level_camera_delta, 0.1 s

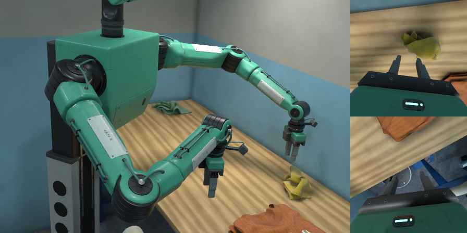R 151 676 1096, -1 100 -1, 14 -1 -99, 62. L 545 764 1532, -1 100 0, 20 0 -98, 43. Base. Camera 1696, 2 37 93, 100 -6 0

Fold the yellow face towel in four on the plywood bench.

R500500500 L509509511500481500497 B500500500
